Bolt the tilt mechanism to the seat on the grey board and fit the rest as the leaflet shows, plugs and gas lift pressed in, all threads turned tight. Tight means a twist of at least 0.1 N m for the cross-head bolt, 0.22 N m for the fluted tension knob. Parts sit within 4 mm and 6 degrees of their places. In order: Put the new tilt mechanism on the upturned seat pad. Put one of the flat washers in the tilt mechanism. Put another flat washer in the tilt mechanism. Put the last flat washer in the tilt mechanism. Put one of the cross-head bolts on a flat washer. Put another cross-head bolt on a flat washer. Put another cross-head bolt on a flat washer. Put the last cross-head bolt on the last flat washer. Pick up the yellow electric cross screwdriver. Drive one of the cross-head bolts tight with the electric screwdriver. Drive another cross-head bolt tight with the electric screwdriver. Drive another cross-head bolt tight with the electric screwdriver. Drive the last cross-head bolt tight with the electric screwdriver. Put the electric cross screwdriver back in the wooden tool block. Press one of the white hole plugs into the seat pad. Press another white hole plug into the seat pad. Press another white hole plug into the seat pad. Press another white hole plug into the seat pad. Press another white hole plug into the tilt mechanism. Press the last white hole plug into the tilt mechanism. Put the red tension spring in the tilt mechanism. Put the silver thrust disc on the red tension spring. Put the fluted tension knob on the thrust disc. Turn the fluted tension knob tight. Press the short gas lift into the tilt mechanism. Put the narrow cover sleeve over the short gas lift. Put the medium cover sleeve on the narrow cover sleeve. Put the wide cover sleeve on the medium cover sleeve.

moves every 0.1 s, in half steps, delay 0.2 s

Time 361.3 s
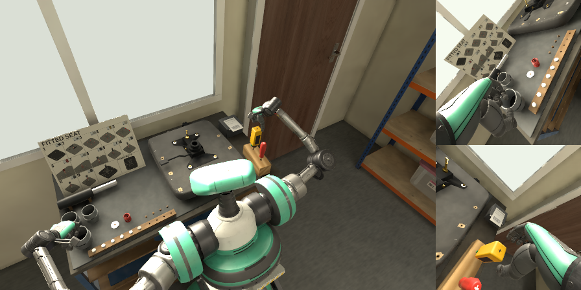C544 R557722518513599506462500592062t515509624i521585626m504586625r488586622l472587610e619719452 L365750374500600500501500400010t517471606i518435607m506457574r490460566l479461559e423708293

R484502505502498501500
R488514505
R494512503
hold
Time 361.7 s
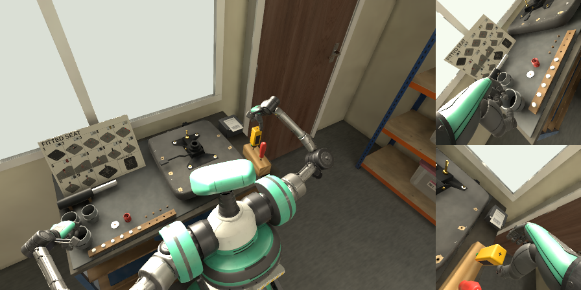C544 R554722519513599506461499592065t515507624i521587626m504587625r488588622l473586610e617720454 L365750374500600500501500400010t517471606i518435607m506457574r490460566l479461559e423708293

hold
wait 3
R502500501
hold
hold
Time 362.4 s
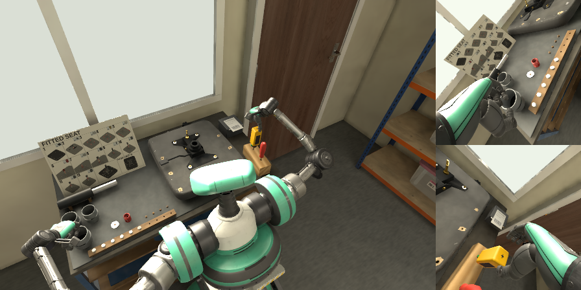C544 R554723519513599507461499592065t515507624i521587626m504588625r488588622l473586610e617720454 L365750374500600500501500400010t517471606i518435607m506457574r490460566l479461559e423708293

hold
R501526494500498500500t500505500i500496500m500495500r500495500l499500499
R501554489500496500500l499500499
R503572490i500496500m500495500r500495500l499501499
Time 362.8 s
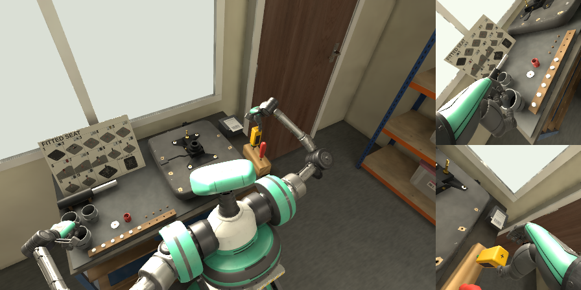C544 R554725519513599507461499592064t515508624i521587626m504587625r488587622l473585610e618720452 L365750374500600500501500400010t517471606i518435607m506457574r490460566l479461559e423708293

R500576496t500504500i500496500m500495500r500495500
R499564497t500504500i500495500m500495500r500495500l499503498
R500544500t500504500m500495500r500495500l499504498
R500520500t500504500i500495500m500495500r500495500l499508498
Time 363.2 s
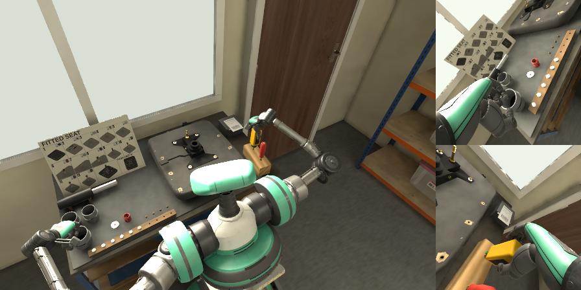C544 R554740518513599507460499591052t515513624i521581626m504580625r488580622l473583611e623720446 L365750374500600500501500400010t517471606i518435607m506457574r490460566l479461559e423708293

Rt500504500i500495500m500495500r500495500
Rt500504500i500494500m500495500r500495500
Rt500504500i500494500m500495500r500495500l500502499
Rt500504500i500494500m500495500r500495500
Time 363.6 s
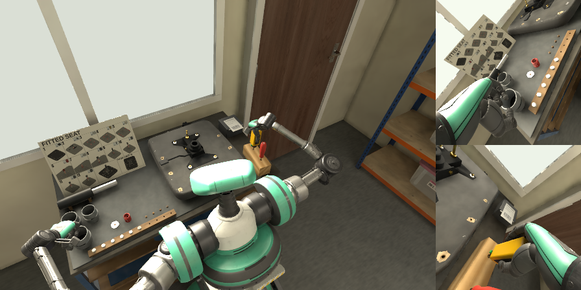C544 R554743518513599507459499591041t515518624i521575626m504574625r488574622l472590609e624720445 L365750374500600500501500400010t517471606i518435607m506457574r490460566l479461559e423708293

R500500500t500501500i500498500m500499500r500494500
Rt501517497i500492498m500497499r500498499l500498501
Rt503533490i500484495m500493497r500496499l500497501
R501496498t504543484i499479493m500490496r500494498l500496501
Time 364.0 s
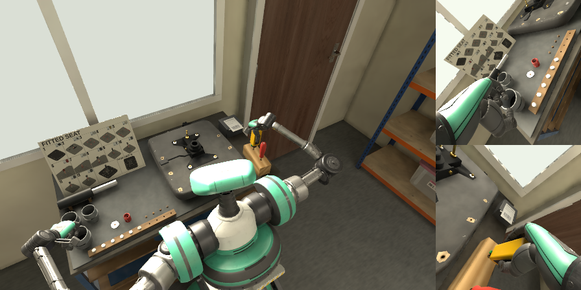C544 R554743518513599507459499591039t515518625i521571626m504571626r487570622l472590609e624720445 L365750374500600500501500400010t517471606i518435607m506457574r490460566l479461559e423708293

R500472500i499478493m500489496r500494499l500499500
R500444500t503541484i499476492m500487496l500499500
R500416500
R494402499r501494498
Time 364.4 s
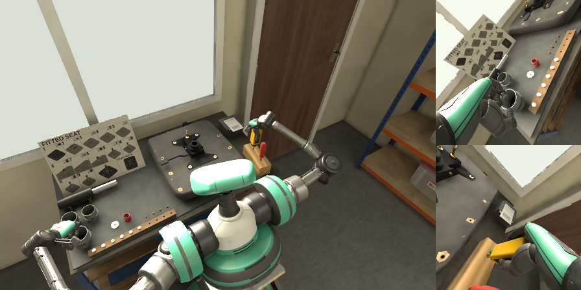C544 R554737518513599507460499591035t516521624i520572625m503571625r487570622l472587610e623720446 L365750375500600500501500400010t517471606i518435607m506457574r490460566l479461559e423708293

R461418488
R427446476501502498500
R409464471501504498500e435490565
R405472469500506500500e428488561
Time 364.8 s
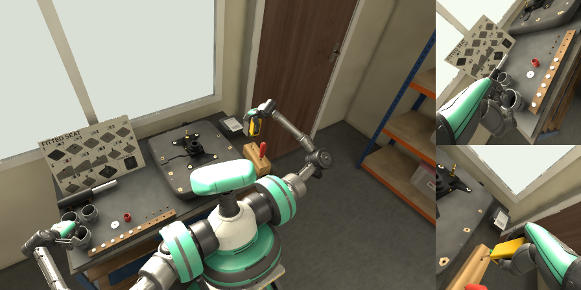C544 R547721515513599507460499592035t516521624i520572625m503571625r487570621l472586610e613720458 L366749374499600500501500400010t517471606i518435607m506457574r490460566l479461559e423708293

R405478466500506500500e424488556
R404486468500504500500t501541484m501488496e420484550
R404488468500504500500e427470537
R404492468500504500500e433458527
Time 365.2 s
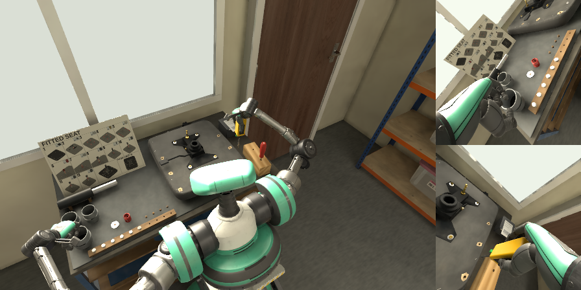C544 R526717509513599506464499593035t516521624i520572625m503571625r487570621l472586610e597717470 L365749375499600500501500400010t517471606i518435607m506457574r490460566l479461559e423708293

R405494469502504501500e438450518
R412502470500504500500e441448511
R433514477e457470508
R459518484502502501500e477484504
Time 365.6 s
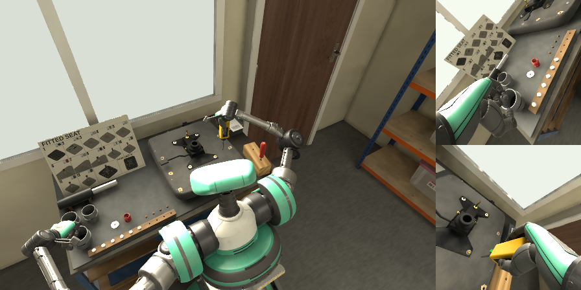C544 R505717502513599505467500594035t516521624i520572625m504571625r487570621l472586610e583707474 L365750374500600500501500400010t517471606i518435607m506457574r490460566l479461559e423708293

R482516492t500541484e492494502
hold
hold
hold
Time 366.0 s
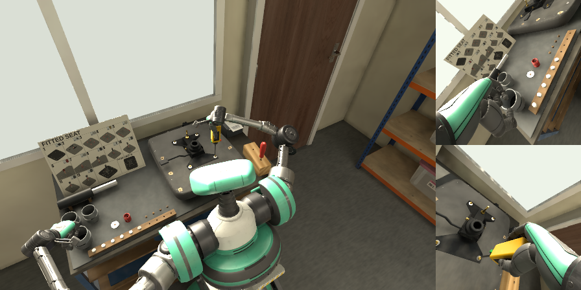C544 R499720500513599506468499595035t515521624i520572625m504571625r487570621l472586610e580705475 L365750375500600500501500400010t517471606i518435607m506457574r490460566l479461559e423708293

R502502496
R506504494
hold
R502498496
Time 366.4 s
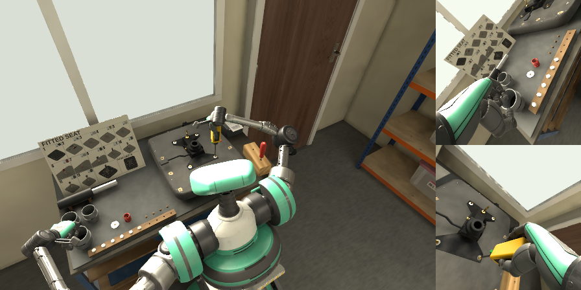C544 R500721499513599506467499595035t515521624i520572625m504571625r487570621l472586610e581705475 L365750375500600500501500400010t517471606i518435607m506457574r490460566l479461559e423708293

hold
hold
hold
R501502498
R499508497
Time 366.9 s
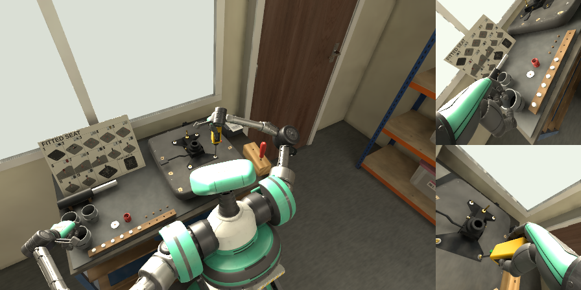C544 R500721499513599506467499595035t515521624i520572625m504571625r487570621l472586610e581705475 L365750375500600500501500400010t517471606i518435607m506457574r490460566l479461559e423708293

R498512499t500541484i500476493r501495499
R500512500
R501514498498500499500
hold
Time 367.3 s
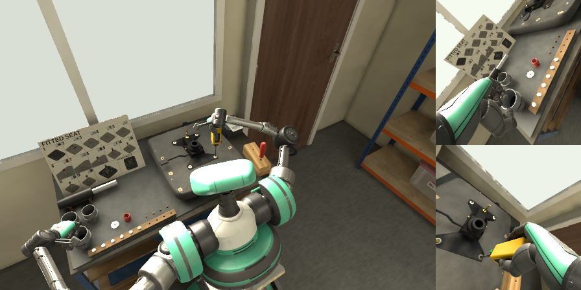C544 R500722499512599506468498595035t514521624i521571625m504571625r488571621l472586610e581706475 L365750374500600500501500400010t517471606i518435607m506457574r490460566l479461559e423708293

hold
R501512503
hold
R502510501
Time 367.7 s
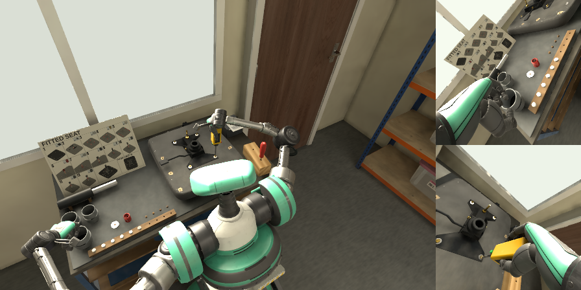C544 R500722499512599506468498595035t513521624i521571625m504572625r488572622l472586610e581706475 L365750374500600500501500400010t517471606i518435607m506457574r490460566l479461559e423708293

hold
hold
R500510500498502499500
Rt504540484m501487496
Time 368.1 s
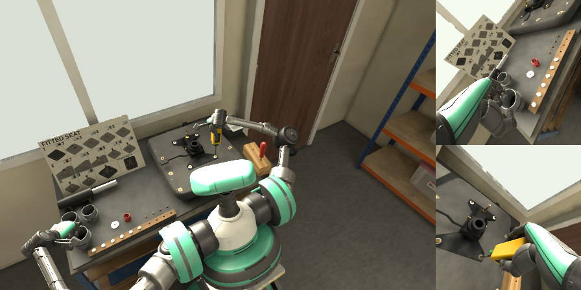C544 R500722499513599506468498595035t513521624i521571625m504572625r488572622l472586610e581706475 L365750374500600500501500400010t517471606i518435607m506457574r490460566l479461559e423708293

R502510501
R502512501
hold
hold
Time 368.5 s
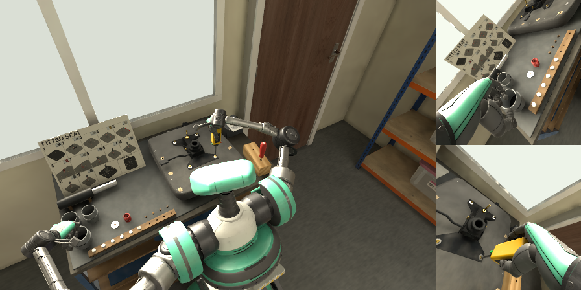C544 R500723499513599506468498595035t513521624i521571625m504571625r488572622l472586610e581706475 L365750374500600500501500400010t517471606i518435607m506457574r490460566l479461559e423708293

hold
hold
hold
hold
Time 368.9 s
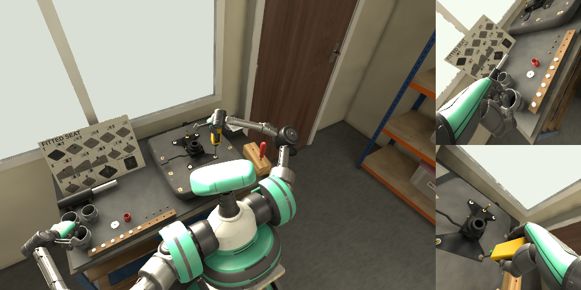C544 R500723499513599506468498595035t513521624i521571625m504571625r488572622l472586610e581706475 L365750374500600500501500400010t517471606i518435607m506457574r490460566l479461559e423708293

hold
Rt505541484i499477493
R502512501498502499500
hold
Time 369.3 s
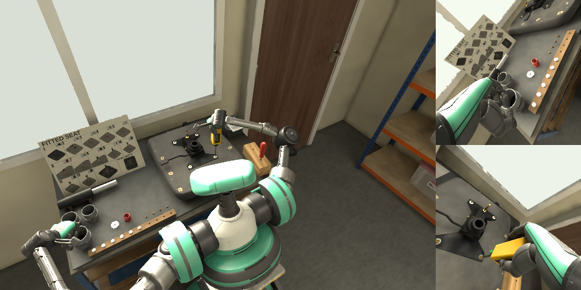C544 R500723499513599506468498595035t513521624i521571625m504571625r488572622l472586610e581706475 L365750374500600500501500400010t517471606i518435607m506457574r490460566l479461559e423708293

hold
hold
hold
hold
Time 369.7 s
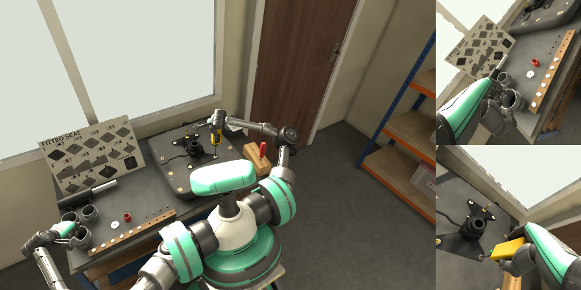C544 R500723499513599506469498595035t514521624i521571625m504571625r488571622l472586610e581706475 L365750374500600500501500400010t517471606i518435607m506457574r490460566l479461559e423708293

hold
hold
R500512500
hold
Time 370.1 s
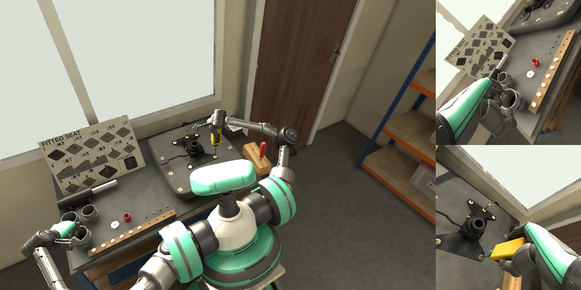C544 R500723499513599506469498595035t514521624i521571625m504571625r488571622l472586610e581706475 L365750374500600500501500400010t517471606i518435607m506457574r490460566l479461559e423708293

hold
hold
hold
R502510501498502499500
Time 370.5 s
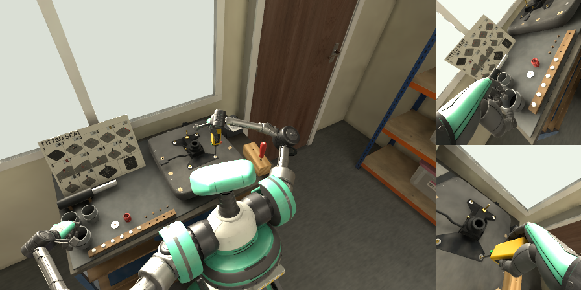C544 R500723499513599506469498595035t514521624i521571625m504571625r488571622l472586610e581706475 L365750374500600500501500400010t517471606i518435607m506457574r490460566l479461559e423708293

hold
R502512501
hold
Rt505541484r500494499
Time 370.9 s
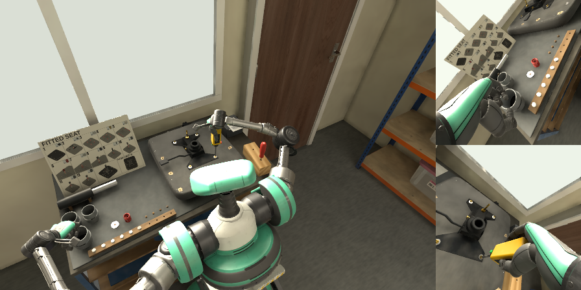C544 R500723499513599506470498595035t514521624i521571625m504571625r488571622l472586610e581706475 L365750374500600500501500400010t517471606i518435607m506457574r490460566l479461559e423708293

hold
hold
hold
hold
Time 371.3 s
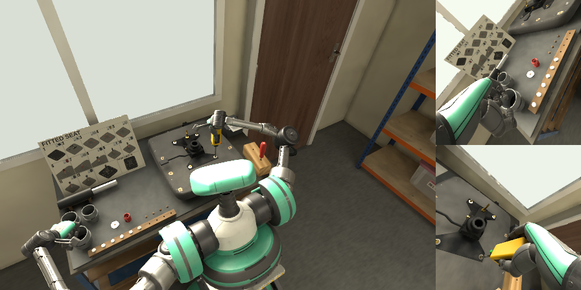C544 R500724499513599506470498595036t515521624i521571625m504571625r488571622l472586610e581706475 L365750374500600500501500400010t517471606i518435607m506457574r490460566l479461559e423708293

R502512501
R504510502497504501500t512543483i499481494r500492498
R504498502500502500500t517543483i499484495
Rt520544483
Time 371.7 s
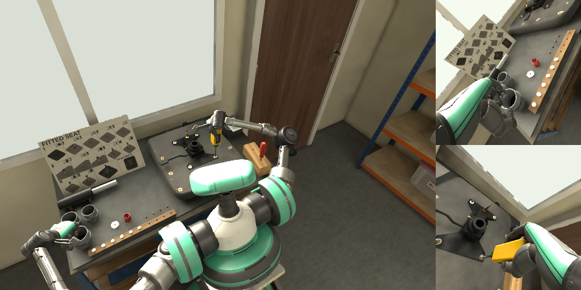C544 R499724499512599507468497595035t504519623i522567625m506572625r487574622l472586610e581707475 L365750374500600500501500400010t517471606i518435607m506457574r490460566l479461559e423708293

R504498502498502499500
Rt520544482i498484495r500492498
hold
R503498499500500500500t521544482
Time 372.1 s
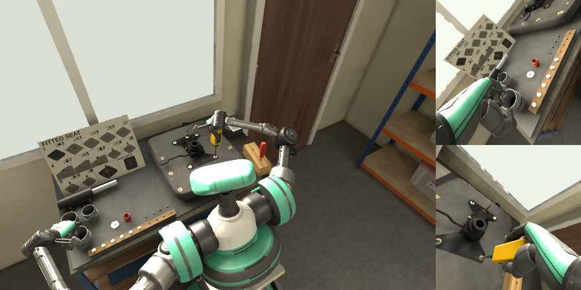C544 R499724499512599507467497594035t506519624i523567625m506572625r487574622l472586610e581707475 L365750375500600500501500400010t517471606i518435607m506457574r490460566l479461559e423708293

R502496496500486500500
R502496496499474497500t522544482
R500496496499472497500
R499496493498474499500i498480494m498487496
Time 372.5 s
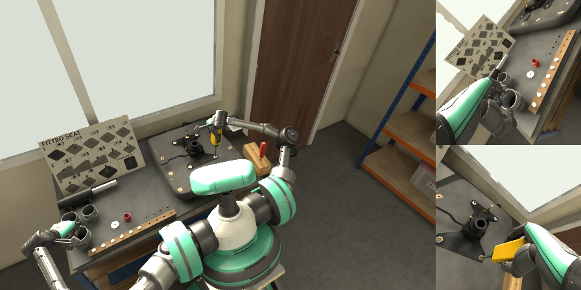C544 R500724499512599508458497591036t510520624i522569625m506572625r487573622l472586610e584708474 L365749375500600500501500400010t517471606i518435607m506457574r490460566l479461559e423708293

R499494493500476500500
R500494496501478498500t512542482i498477493m499487496r501494499
R500494496501482498500
R500492496500484500500
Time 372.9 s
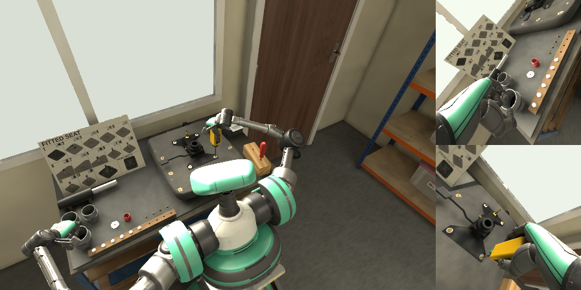C544 R500723498511599511440498580035t519521624i522572626m504571625r487570621l472586610e588710473 L365750375500600500501500400010t517471606i518435607m506457574r490460566l479461559e423708293

R499492497500488500500t505541483i499475492m500489496r501496499
R499490497500492500500
hold
Rt501541484r500497499
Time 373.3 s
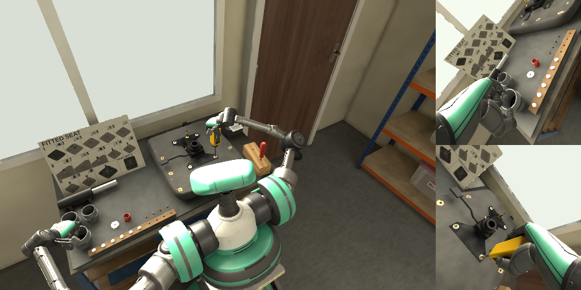C544 R500723498510599512430498572035t523521624i521572626m504570625r487567621l472586610e590711473 L365749375500600500501500400010t517471606i518435607m506457574r490460566l479461559e423708293

hold
Rt499541484
R502490496500498500500
R501486494501492503500t498541484r501496499
R501490494499492502500
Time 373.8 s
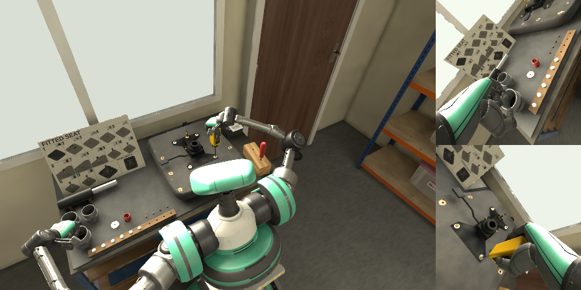C544 R500723498510599513429498570035t522521624i521572626m503570625r487567621l472586610e590710473 L365750375500600500501500400010t517471606i518435607m506457574r490460566l479461559e423708293

R502498496500494500500
Rt498541484m501490497
hold
Rt497541484
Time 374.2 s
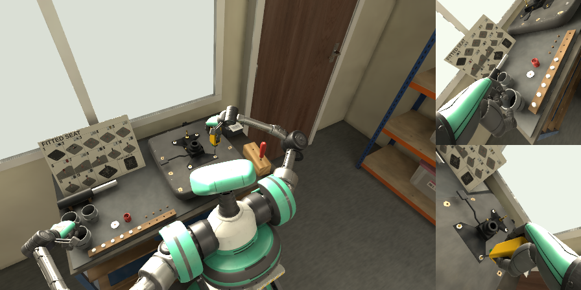C544 R500721497508599513426497567035t521521624i521572626m503570625r487567621l472586610e591711472 L365750375500600500501500400010t517471606i518435607m506457574r490460566l479461559e423708293

hold
R498496499t497541483m501489496
R486486492500504500500
R467474484498512499500
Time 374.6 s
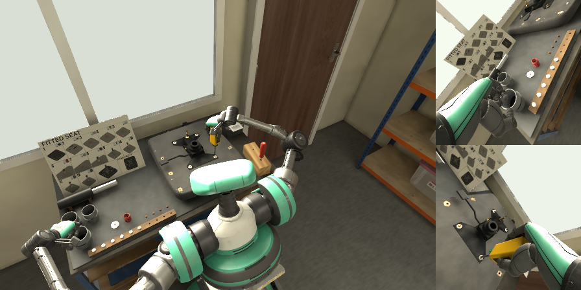C544 R500721497508599513426497567035t519521624i521572626m504571626r487569622l472586610e591711472 L365750375500600500501500400010t517471606i518435607m506457574r490460566l479461559e423708293

R445474475498522499500
R429480468498530499500t499541484
R423486465498534499500e403460511
R422490464498536499500e401454498
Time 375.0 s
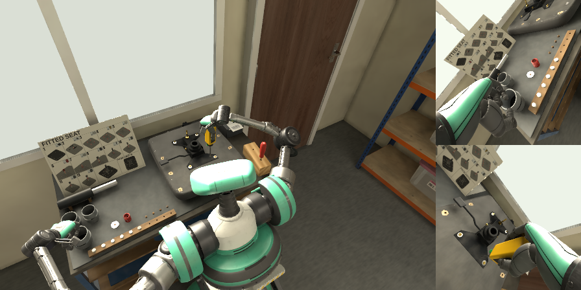C544 R489717492510599510437499577035t517521624i521572626m505571626r487570622l472586610e577705476 L365750375499600500501500400010t517471606i518435607m506457574r490460566l479461559e423708293

R422496464498536499500e406448487
R425504466500534500500e416448479
R442510473499524502500t499541483i499476492r502493498e437456477
R462516482499514502500e462470482
